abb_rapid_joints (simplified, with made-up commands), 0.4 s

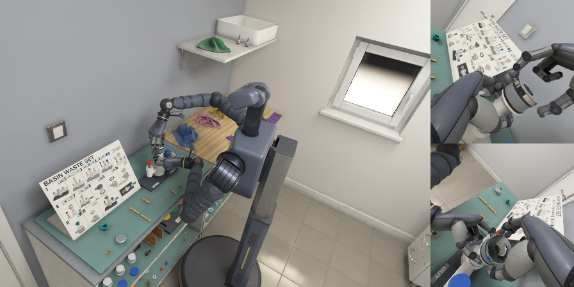R joints 88 34 -88 90 113 -63 -44, 524 -50 245, -1 0 -100, -7 100 0, 67, tips 15 6 124, 24 87 125, 6 88 125, -10 40 66, -21 40 59. L joints 21 1 -69 96 -65 -90 165, 518 -47 185, 94 -34 -9, -34 -94 0, 36, tips 15 -22 124, 24 -73 125, 6 -73 125, -10 -43 56, -22 -42 51. Torso joints 727. Base. Camera -96 983 1131, 23 -79 -57, -92 -37 14
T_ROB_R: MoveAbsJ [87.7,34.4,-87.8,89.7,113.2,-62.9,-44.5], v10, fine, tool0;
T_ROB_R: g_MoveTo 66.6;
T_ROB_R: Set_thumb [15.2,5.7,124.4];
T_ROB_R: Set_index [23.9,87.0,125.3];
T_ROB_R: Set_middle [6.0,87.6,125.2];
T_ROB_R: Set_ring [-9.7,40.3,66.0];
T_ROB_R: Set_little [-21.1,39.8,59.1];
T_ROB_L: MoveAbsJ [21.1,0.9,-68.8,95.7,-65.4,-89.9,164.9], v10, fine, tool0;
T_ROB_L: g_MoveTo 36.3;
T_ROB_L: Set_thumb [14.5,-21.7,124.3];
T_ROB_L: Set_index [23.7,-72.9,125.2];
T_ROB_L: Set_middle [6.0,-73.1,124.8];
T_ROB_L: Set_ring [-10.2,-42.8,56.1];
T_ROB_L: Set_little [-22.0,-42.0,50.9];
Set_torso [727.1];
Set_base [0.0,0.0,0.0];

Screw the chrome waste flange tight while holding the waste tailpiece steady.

T_ROB_R: MoveAbsJ [86.4,19.1,-84.6,66.1,122.0,-94.3,-91.3], v300, fine, tool0;
T_ROB_R: g_MoveTo 56.8;
T_ROB_R: Set_thumb [15.3,7.1,124.4];
T_ROB_R: Set_index [23.8,85.5,125.3];
T_ROB_R: Set_middle [6.0,85.3,125.2];
T_ROB_R: Set_little [-21.2,38.7,60.0];
T_ROB_L: g_MoveTo 21.8;
T_ROB_L: Set_thumb [16.0,-38.6,120.5];
T_ROB_L: Set_index [22.8,-63.6,123.4];
T_ROB_L: Set_middle [6.4,-64.9,122.8];
T_ROB_L: Set_ring [-10.5,-42.2,55.9];
T_ROB_L: Set_little [-21.3,-41.2,51.5];
